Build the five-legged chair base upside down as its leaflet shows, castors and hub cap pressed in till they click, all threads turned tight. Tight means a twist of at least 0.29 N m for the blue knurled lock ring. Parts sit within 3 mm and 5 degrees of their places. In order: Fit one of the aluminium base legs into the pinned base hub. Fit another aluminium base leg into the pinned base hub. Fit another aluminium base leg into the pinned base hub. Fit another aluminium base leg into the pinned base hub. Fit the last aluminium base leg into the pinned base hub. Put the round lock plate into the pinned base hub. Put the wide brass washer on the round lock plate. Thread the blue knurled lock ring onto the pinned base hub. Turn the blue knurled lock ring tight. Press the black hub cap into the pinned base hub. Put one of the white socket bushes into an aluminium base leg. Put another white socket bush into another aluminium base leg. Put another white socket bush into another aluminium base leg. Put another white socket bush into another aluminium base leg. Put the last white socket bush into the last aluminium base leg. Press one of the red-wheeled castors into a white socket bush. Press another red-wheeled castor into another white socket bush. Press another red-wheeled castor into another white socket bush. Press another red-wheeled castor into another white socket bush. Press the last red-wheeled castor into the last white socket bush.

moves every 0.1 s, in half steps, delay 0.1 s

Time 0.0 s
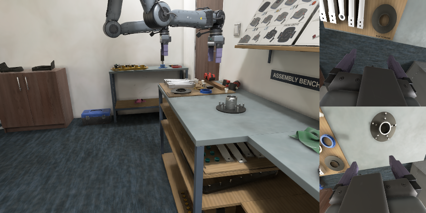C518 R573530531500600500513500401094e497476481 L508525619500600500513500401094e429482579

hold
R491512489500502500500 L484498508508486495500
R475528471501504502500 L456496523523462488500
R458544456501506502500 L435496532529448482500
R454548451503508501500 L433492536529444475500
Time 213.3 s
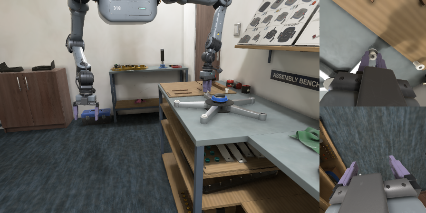C518 R398598506490599493401490491094e369503583 L575582576500600500581500558023e599445601

L497524502500444500500
L498514501500448500500
L498514501502466499500
hold
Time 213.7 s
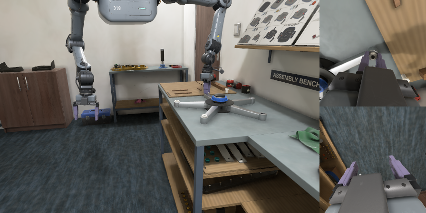C518 R398598506490599493401490491094e369503583 L575585576500600500553500585023e599447602

hold
L498506501
L498500501500498500511
hold
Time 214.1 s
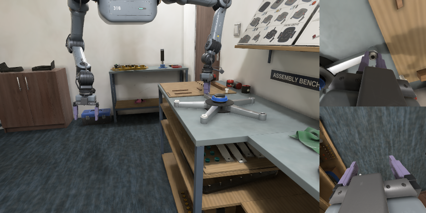C518 R398598506490599493401490491094e369503583 L575585576501600500551500586023e599447602

hold
hold
hold
hold
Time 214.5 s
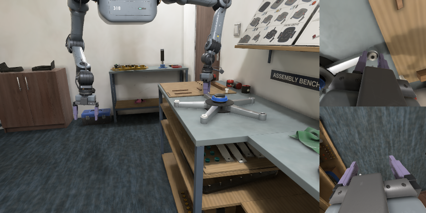C518 R398598506490599493401490491094e369503583 L575585576500600500551500586034e599447602

L503494501
L502474503
L503452512501496497500
L508448550502484485500
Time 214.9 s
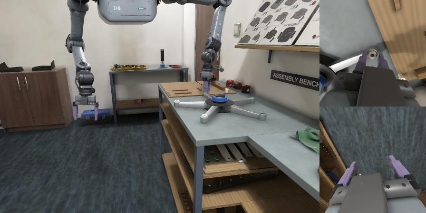C518 R398598506490599493401490491094e369503583 L575581577501600500550499586034e599444602

L511458588501474476500
L510476612500470469500
L512488620497468466503
L513494622496468467500
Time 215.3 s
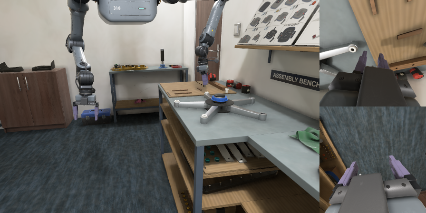C518 R398598506490599493401490491094e369503583 L577573597520598503531491594034e599434602

L514498623493470467505
L514500623492472465500
L513500622490472466500
L514506615489472467500
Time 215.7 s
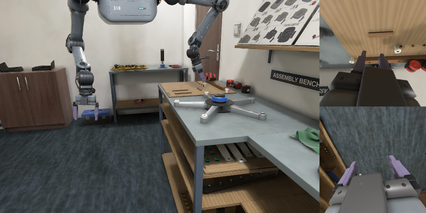C518 R398598506490599493401490491094e369503583 L580572624543590506506491599039e597445607

L510510605490476469500e458588546
L505512579491482475500
L505512549492488484500
L503508524495494492500
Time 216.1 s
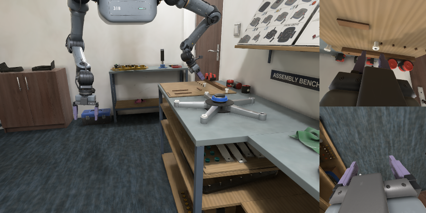C518 R398598506490599493401490491094e369504583 L582574645559580508488499599039e589462617

L503504505
hold
hold
hold
hold
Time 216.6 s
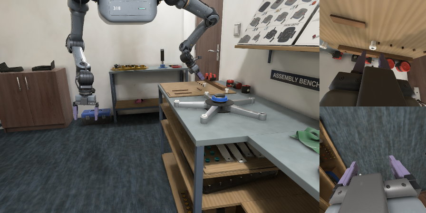C518 R398598506490599493401490491094e369504583 L582574647561579508487500599039e586465619

L501500497
hold
hold
L499502498
hold
